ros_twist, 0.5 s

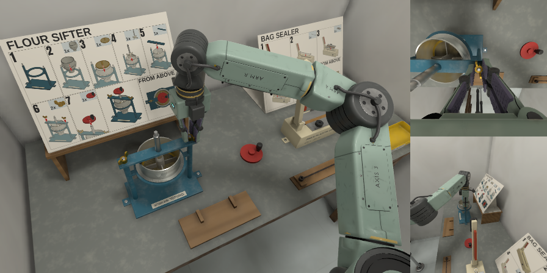R 732 19 211, 0 0 -100, -18 -98 0, 14. Base. Camera 343 288 756, 50 -42 -76, -60 -80 4

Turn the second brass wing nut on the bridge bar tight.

twist: {linear: {x: 0.001, y: 0.001, z: 0.000}, angular: {x: 0.00, y: 0.00, z: -2.06}}
gripper: {position: 0.001}
cmd_vel: {linear: {x: 0.000, y: 0.000}, angular: {z: 0.000}}
